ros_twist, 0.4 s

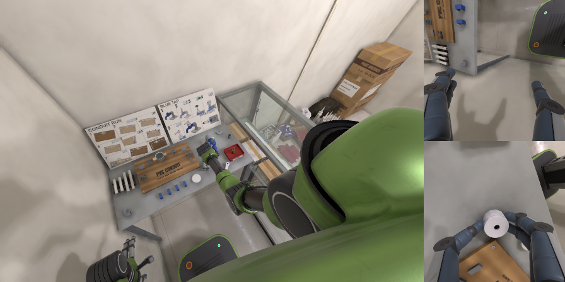R 559 -249 22, -15 8 -98, -87 46 17, 32, tips 0 -24 144, 12 24 146, -12 25 146. L 243 221 194, 43 0 -90, -90 0 -43, 126, tips 0 75 145, 12 -74 147, -12 -74 147. Camera 97 -36 983, 52 -29 -80, -48 -88 0

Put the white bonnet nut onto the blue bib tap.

right_twist: {linear: {x: 0.000, y: -0.001, z: 0.125}, angular: {x: 0.00, y: 0.00, z: 0.00}}
right_gripper: {position: 0.017}
right_thumb: {thumb_x: 0.000, thumb_y: 0.000, thumb_z: 0.000}
right_index: {index_x: 0.000, index_y: 0.000, index_z: 0.000}
right_middle: {middle_x: 0.000, middle_y: 0.000, middle_z: 0.000}
left_twist: {linear: {x: 0.000, y: 0.000, z: 0.000}, angular: {x: 0.00, y: 0.00, z: 0.00}}
left_gripper: {position: 0.126}
left_thumb: {thumb_x: 0.000, thumb_y: 0.000, thumb_z: 0.000}
left_index: {index_x: 0.000, index_y: 0.000, index_z: 0.000}
left_middle: {middle_x: 0.000, middle_y: 0.000, middle_z: 0.000}
